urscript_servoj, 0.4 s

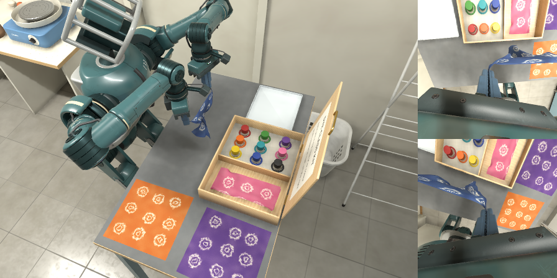R joints 132 35 -97 111 -56 91 -136, 358 -98 312, 8 5 -100, 51 -86 0, 2. L joints 117 30 -80 108 -64 102 -114, 360 78 312, 8 -2 -100, -29 -96 0, 2. Torso joints 351. Base. Camera 722 -681 1091, -27 55 -79, 92 38 -5
servoj([2.3108, 0.6151, -1.6948, 1.9338, -0.9694, 1.5829, -2.3778]) # right
rq_move(251) # right
servoj([2.0502, 0.5300, -1.3934, 1.8913, -1.1126, 1.7809, -1.9904]) # left
rq_move(251) # left
set_torso([0.351])
set_base([0.000, 0.000, 0.0000])

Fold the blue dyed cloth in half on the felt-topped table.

servoj([2.3086, 0.6139, -1.6964, 1.9307, -0.9717, 1.5826, -2.3799]) # right
servoj([2.0481, 0.5291, -1.3950, 1.8880, -1.1152, 1.7808, -1.9930]) # left
set_base([0.014, -0.001, 0.0000])
